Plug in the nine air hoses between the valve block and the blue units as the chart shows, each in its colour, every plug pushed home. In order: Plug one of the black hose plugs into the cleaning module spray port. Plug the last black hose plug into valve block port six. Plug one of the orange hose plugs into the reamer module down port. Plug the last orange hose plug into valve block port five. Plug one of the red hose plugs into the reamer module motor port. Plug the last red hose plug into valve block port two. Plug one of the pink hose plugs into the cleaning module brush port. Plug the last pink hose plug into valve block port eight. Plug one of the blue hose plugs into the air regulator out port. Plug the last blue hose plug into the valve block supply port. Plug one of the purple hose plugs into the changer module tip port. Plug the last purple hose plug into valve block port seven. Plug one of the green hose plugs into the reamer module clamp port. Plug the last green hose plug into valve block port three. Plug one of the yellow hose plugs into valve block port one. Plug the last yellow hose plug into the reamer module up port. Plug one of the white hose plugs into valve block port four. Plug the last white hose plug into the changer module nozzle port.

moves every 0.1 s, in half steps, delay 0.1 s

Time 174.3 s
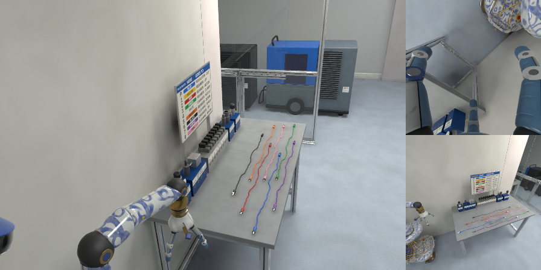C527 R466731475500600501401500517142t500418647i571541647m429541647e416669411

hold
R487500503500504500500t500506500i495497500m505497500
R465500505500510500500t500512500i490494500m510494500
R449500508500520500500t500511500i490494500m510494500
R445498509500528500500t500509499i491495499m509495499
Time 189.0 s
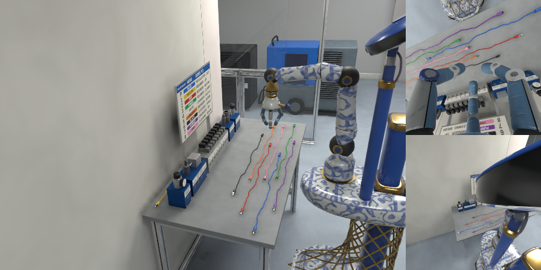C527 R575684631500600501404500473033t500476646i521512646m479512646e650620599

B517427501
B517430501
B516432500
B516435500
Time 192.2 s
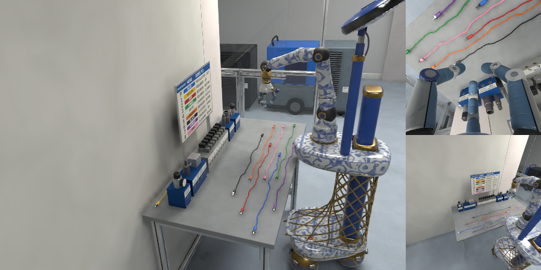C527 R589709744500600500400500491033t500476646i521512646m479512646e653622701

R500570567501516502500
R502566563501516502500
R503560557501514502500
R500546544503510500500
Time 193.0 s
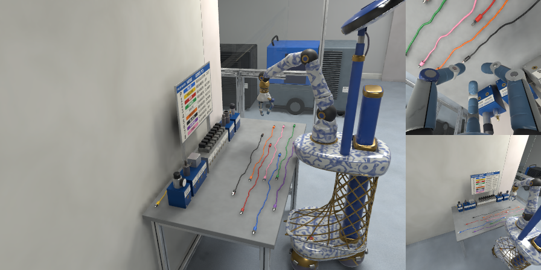C527 R589727761500600500400500506033t500476646i521512646m479512646e644627715

hold
B500499500
B496494500
B490486500
B484479500
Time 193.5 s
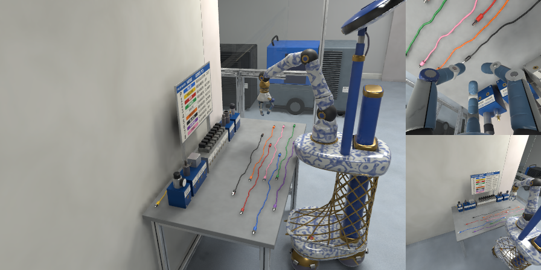C527 R591728763501600500400501506033t500476646i521512646m479512646e646627716

B483478500
B487482500
B493490500
hold
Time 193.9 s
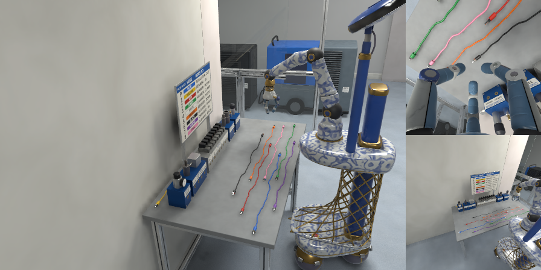C527 R600727768500600500400500506033t500476646i521512646m479512646e654627721

hold
hold
hold
R500522510500504500500
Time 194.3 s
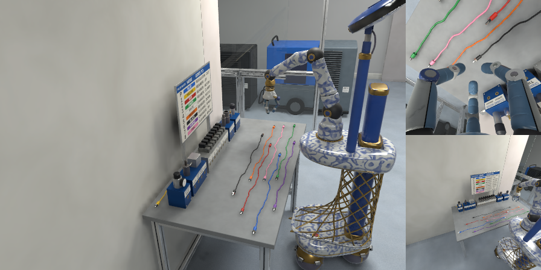C527 R600728768500600500400500506033t500476646i521512646m479512646e654627721

R499548521500508500500
R497574534500512500500
R498590538500518500500
R501596536500522500500
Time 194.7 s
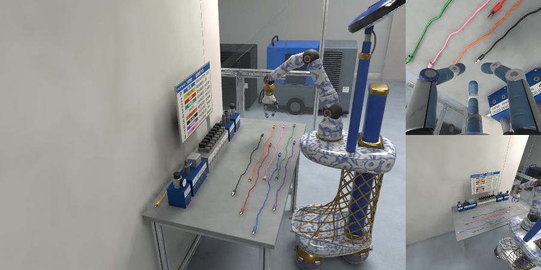C527 R599742774501600499401501515033t500476646i521512646m479512646e648633729

R500592528501520502500
R500574516501516502500
R499552506501510502500
R500528500501506502500
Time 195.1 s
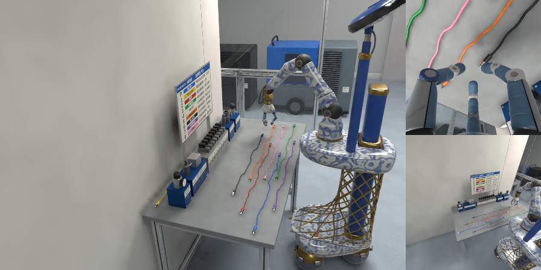C527 R599758778500600499404501527033t500476646i521512646m479512646e641640737

hold
hold
hold
R498488494
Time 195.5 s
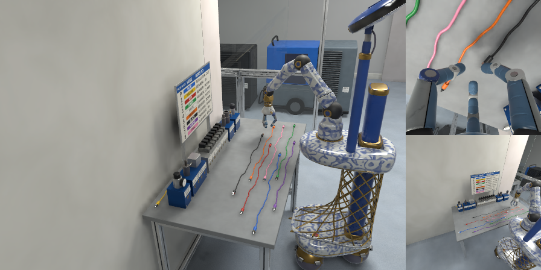C527 R599759778500600500404500528033t500476646i521512646m479512646e641641737

R496478485
R496474483
R496478485
R498488491
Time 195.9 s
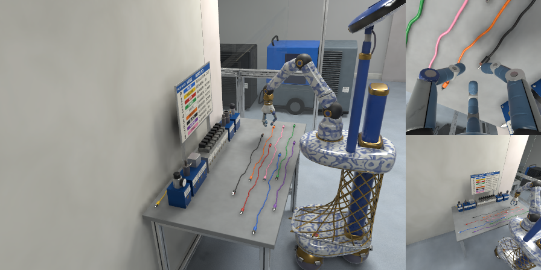C527 R598754775500600500404500528033t500476646i521512646m479512646e643638734

hold
hold
hold
R489514499
R479530499
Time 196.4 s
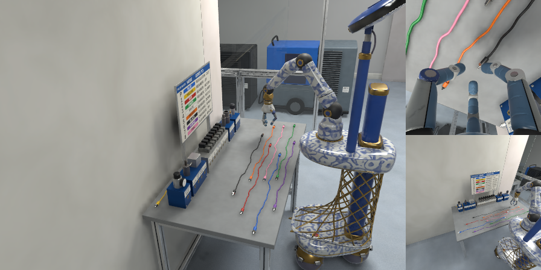C527 R597755774500600500404500528033t500476646i521512646m479512646e642638734

R472542500
R472546500
R473542499
R479532499
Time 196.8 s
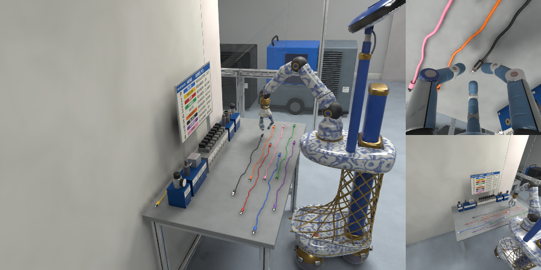C527 R591764774500600500404500528033t500476646i521512646m479512646e635645737

R490518500
R497504500
hold
hold
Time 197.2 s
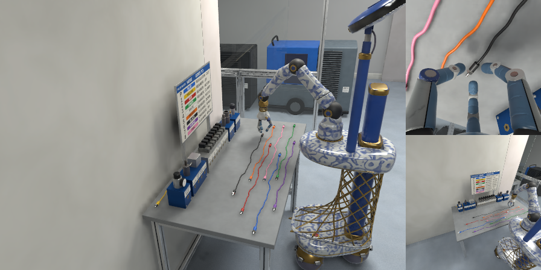C527 R590766774500600500404500528033t500476646i521512646m479512646e634646738

R493524511500504500500
R485548520500506500500
R487552516500506500500
R497538505
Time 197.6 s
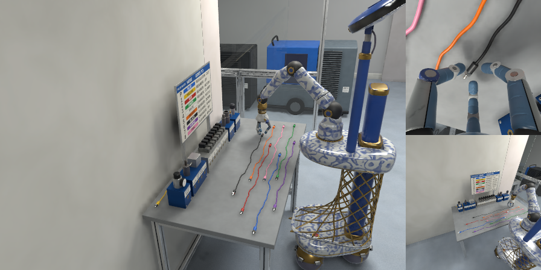C527 R588774777500600499405501531033t500476646i521512646m479512646e630652741

R502524499
R500516500
hold
hold
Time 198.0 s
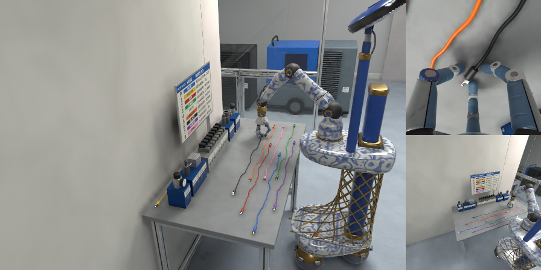C527 R588777777500600500405500531032t500476646i521512646m479511646e629654742

Rt500503500i498499500m502500500
Rt500505500i496498500m504499500
hold
Rt500505500i496498500m503498500
Rt500505500i496498500m503498500
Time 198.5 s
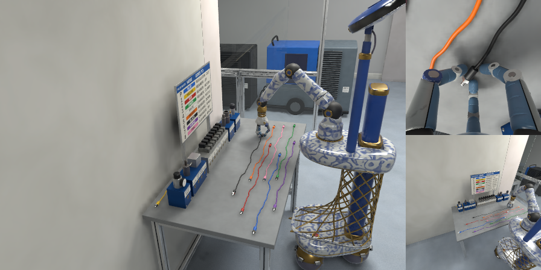C527 R588777777500600500405500531024t500481646i518510646m482511646e629654742

Rt500505500i496498500m503498500
Rt500499500i496498500m499500500
Rt500507497i492495496m508495496
Rt500520490i477487485m523486486
Rt500530481i467481472m534480473
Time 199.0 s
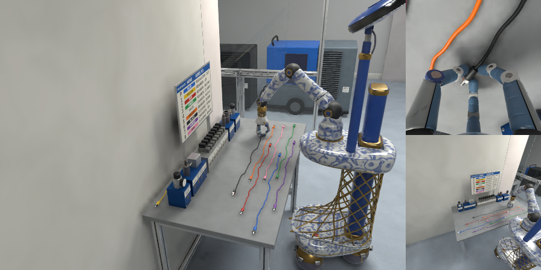C527 R588777777500600500405500531017t500483646i514509646m486509645e629654742

Rt500529481i469480473m528482476
Rt500526484i475482479m520484483
Rt500522488i479484484m514486488
hold
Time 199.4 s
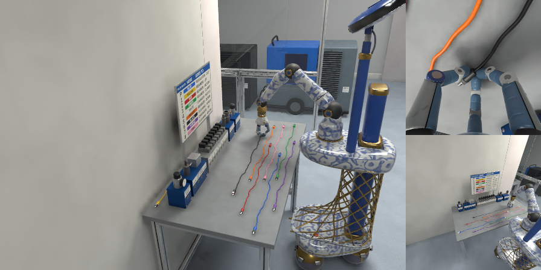C527 R588778777500600500405500531009t500485646i509509644m496508641e629654742

hold
R498484501500492500500
R496466501502482499500
R494458502502472499500
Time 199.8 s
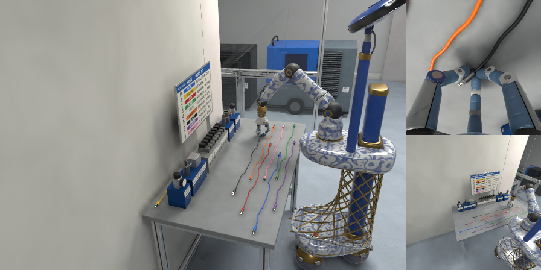C527 R587776777500600500404500528009t500484646i509509644m496508641e630653742

R494458502500466500500
R494462505500464500500t500524486i477483482m516485486
R492462506500464500500i478483483m515485487
R491462508500462500500i477483482m516485486
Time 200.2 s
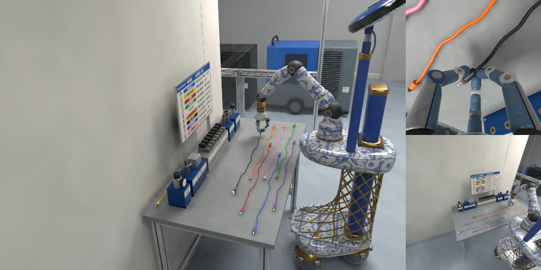C527 R586767778500600501400500503009t500484646i509509644m496508642e633649741

R490464510500462500500t500527484i474481478m519483482
R486466511500462500500t500524486i477483481m516485485
R481470515500464500500t500527484i474481478m519483482
R480474519500464500500t500523487i479483483m515486487
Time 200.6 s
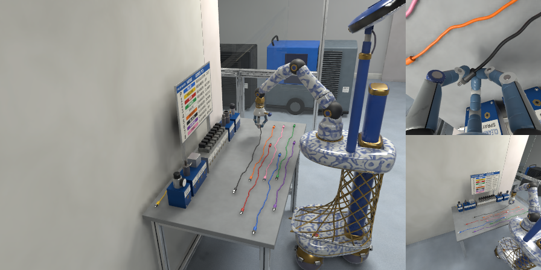C527 R584759780500600501403501475009t500484646i508509644m496508642e636648742

R478480523501462502500
R476488527501462502500
R473494527500464500500
R473500527500462500500
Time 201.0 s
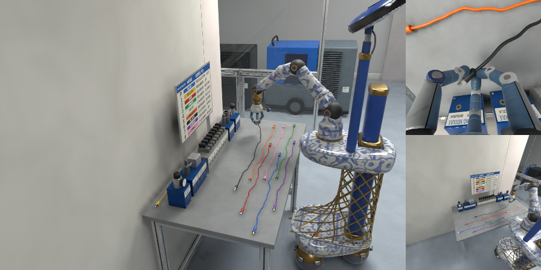C527 R579756785500600502413500450009t500484646i508509644m496508642e636651746

R473506527501462502500
R476510527501462502500
R475512526501464502500t500526485i476482480m518484484
R473512524501464502500t500529482i473480476m521482480
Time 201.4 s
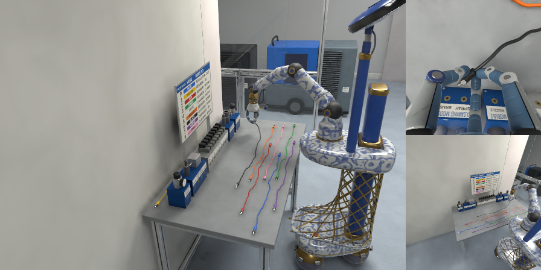C527 R573757791499600502431501428009t500484646i508509644m496508642e633658750

R472514523501462502500t500524486i478483482m516485486
R474518521501462502500t500526485i476482480m518484484
R474522519501462502500t500524486i477482481m516485485
R474524516501464502500t500523487i479483483m515486487
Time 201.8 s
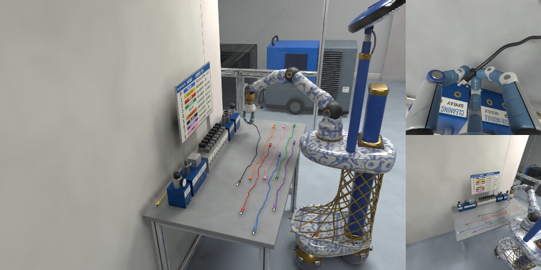C527 R568760796498600502453501412009t500485646i508509644m496508642e630667754

R475524513501464502500t500525485i477482481m517485485
R476526512501464502500t500523487i479483483m515486487
R479526509501466502500
R487516506501478502500
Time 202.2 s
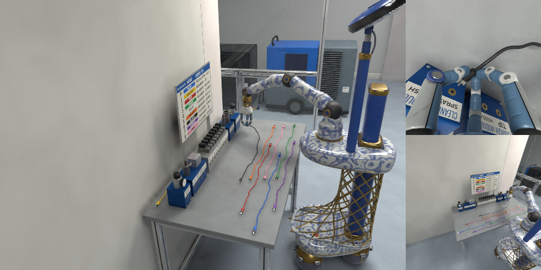C527 R563766799498600501478501402009t500485646i508509644m496508642e627676756

R494504502
hold
hold
R486498509499498498500
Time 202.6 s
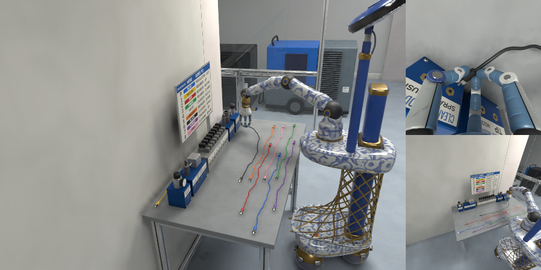C527 R561767799497600502484501401009t500484646i508509644m496508642e627677757

R474496516499496498500
R473500514499496498500
R482500510
R488500504
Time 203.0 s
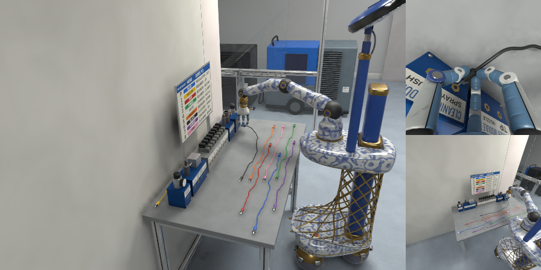C527 R557767801498600500487500401009t500484646i508509644m496508642e622685756

R491500505501500502500
R491500505504500507500
R494500502506500513500
R497500500t500526484i475481479m518484483
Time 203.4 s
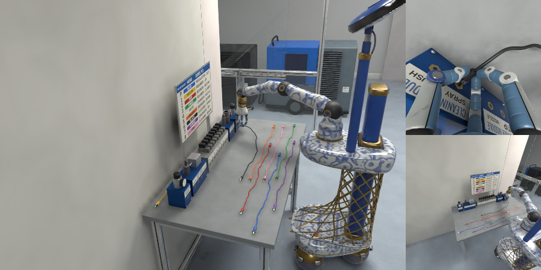C527 R555767802495600502487501401009t500485646i509509644m497508642e623684756

Rt500529482i472480475m521482480
Rt500531479i470478471m523480476
hold
hold
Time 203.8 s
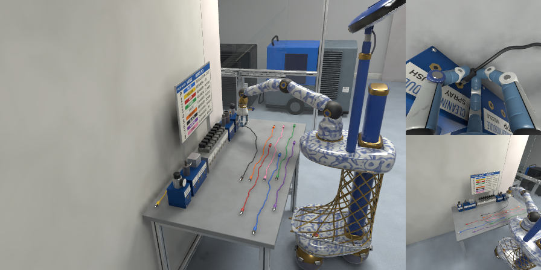C527 R555767802492600503487502401008t500485646i508509644m497508642e624682756

R497496500506502513500
R499494498510502525500
R500492497511502530500
R499494498510502528500
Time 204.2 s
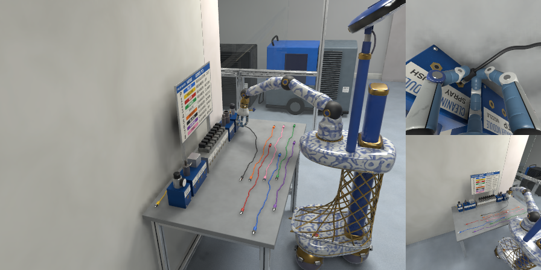C527 R555767802482598508485505401008t500485646i508509644m497508642e630673758

R499494498510500528500
R497492500509500524500
R493492504502500506500
R487492506494500489500
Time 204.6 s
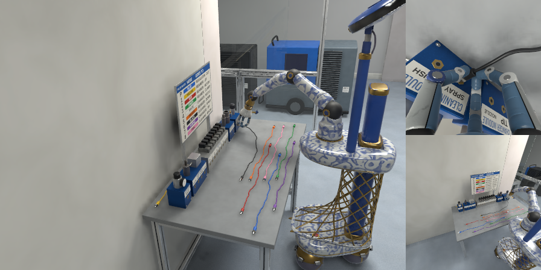C527 R555767802467593514484509402008t500485646i508509643m497508642e635668758

R481494508494500489500
R479496506499500496500
R478494508
R476496509
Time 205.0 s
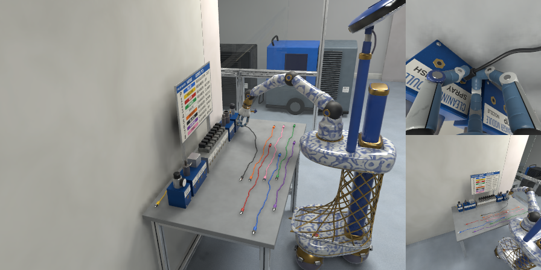C527 R553767803474596511484507402008t500485646i508509643m498509641e631672758

R479498506
R483496504
R490496500
R499496498
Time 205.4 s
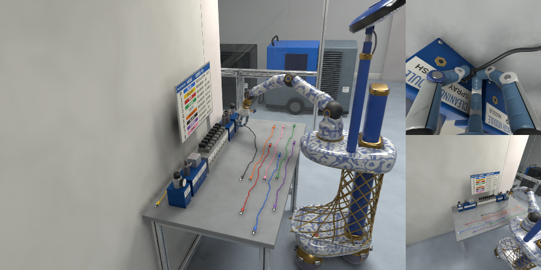C527 R552767803473596511484507401008t500485646i509509643m498509641e631672758

R503496497
R503496497
R503496497
hold
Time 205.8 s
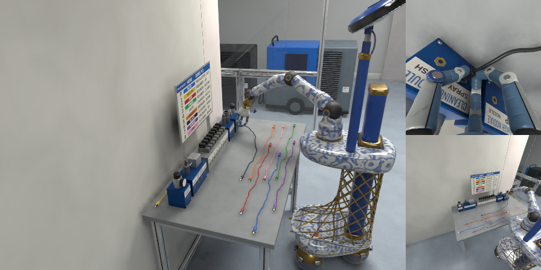C527 R553767803473596511484507402008t500484646i508509643m497508642e632671758

hold
R502498499
hold
hold
hold
R500498500
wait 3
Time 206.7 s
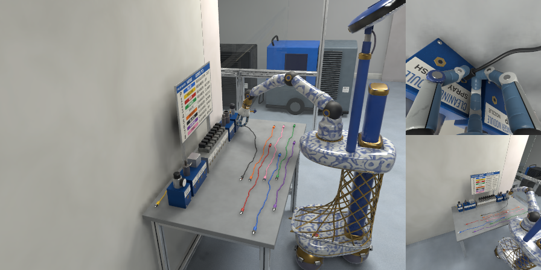C527 R553767803473596511484507402008t500485646i508509643m497508642e632672758

R502498499t500531480i472480474m523482477
Rt500522487i480485484m515487486
R502496499t500507496i497494497m499497499
Rt500496500i509501503m488504504
Rt500495500i511502503m487504504
Rt500496500i512502503m488503504
Ri510501503m490501503
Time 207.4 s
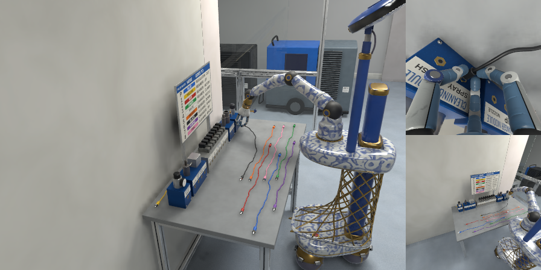C527 R553766803473596511484507402019t500480646i514510645m488511645e632671758

Ri508500502m491500502
Rt500501500m491499502
Rm491498502
Rm491498502
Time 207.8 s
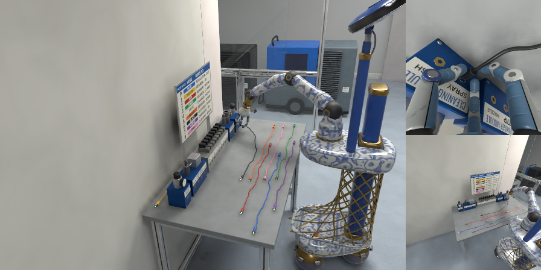C527 R553767803473595511484507401026t500479646i520511647m485512646e633671758

Ri502499501m491498502
Rm491498502
Ri501499500
Ri500499500m491498501
Ri499498500m491497501
hold
R498494501t500496500i502500499m487499501
R512474496499498498500i503501499m486500501
R525454483497492497500m486501501
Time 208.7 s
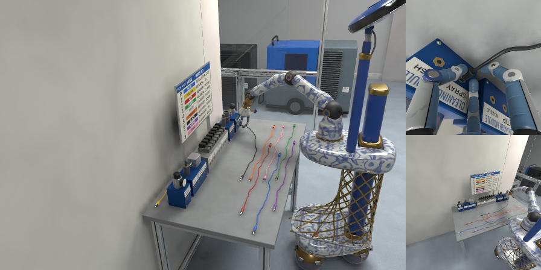C527 R554766802473596511485507401028t500478646i520511647m481510647e634669758

R530440455498486494500i503501499m489501500
R527442426496480493500i500501500m502502500
R514458406498476491500m508501499
R499476395497474490500i499500500
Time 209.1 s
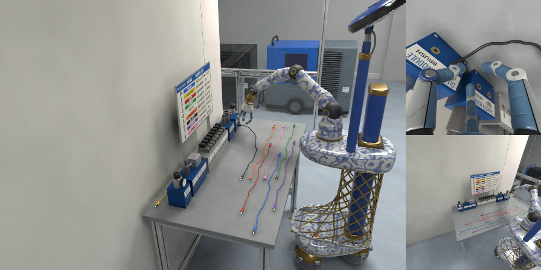C527 R559755791475597507497507400038t500476646i523512646m471512647e639656753

R487488389497474490500i499500500m505500499
R484492389497476490500m503500500
R484496389498476491500
R483496387498476491500
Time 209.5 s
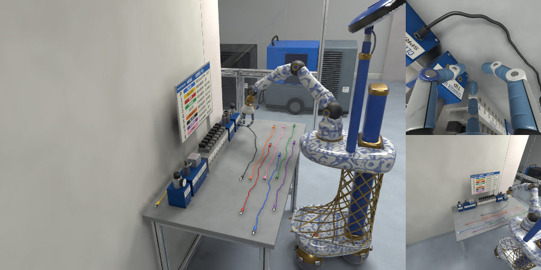C527 R557752768481598502515505401033t500476646i522512646m478512647e636650745

R483496387498474491500
R483496387500474490500
R483498390500476490500
R483496390501476492500
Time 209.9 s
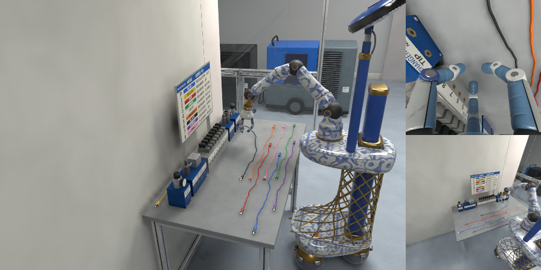C527 R553752744487599499533504406033t500476646i522512646m479512647e630648737

R483496387501476492500
R483496390501476492500
R483498390501476492500
R483498390502476493500
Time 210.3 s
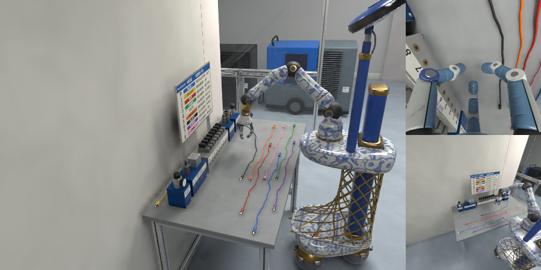C527 R550751720493600499549502413033t500476646i522512646m479512647e623649728

R484496395502476493500
R484496405502478493500
R488498425501484494500
R494500451502490496500
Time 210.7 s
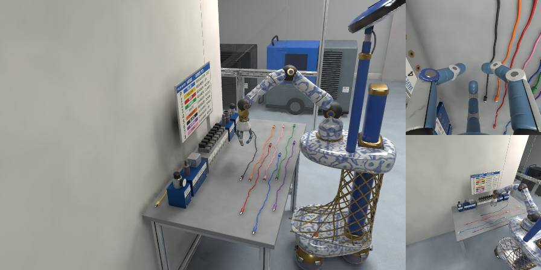C527 R546751699499600500563500422033t500476646i522512646m479512647e616652719

R498498476502494499500
hold
hold
hold
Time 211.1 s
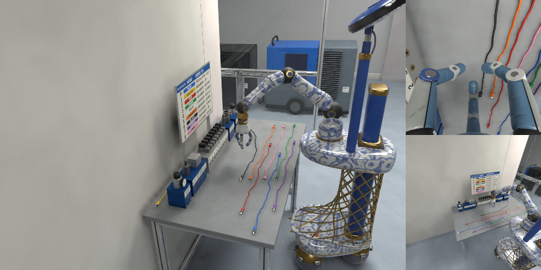C527 R546750694500600501566500425033t500476646i522512646m479512647e615652717

hold
B501500500
B507500500
B516500500
B521500500
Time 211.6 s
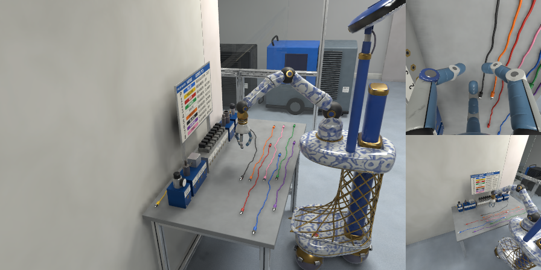C527 R544750695500600500566501425033t500476646i522512646m479512647e612652718

B520500500
B512500500
hold
hold
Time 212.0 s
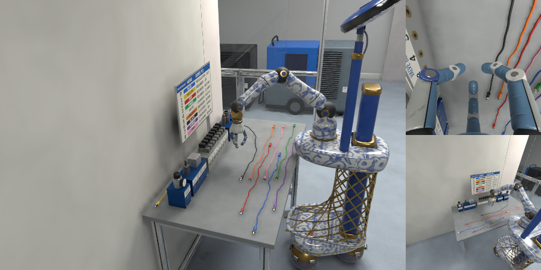C527 R537751698500600500566500425033t500476646i522512646m479512647e607652720

hold
hold
R499502477500496500500
R499506452500492500500
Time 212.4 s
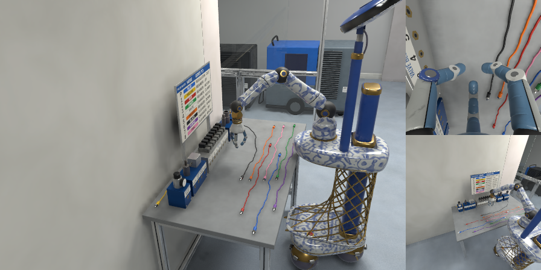C527 R538750697500600500566500425033t500476646i522512646m479512647e607652719

R498512424500484500500
R497514407500478500500
R496516397500474500500
R496518397500472500500
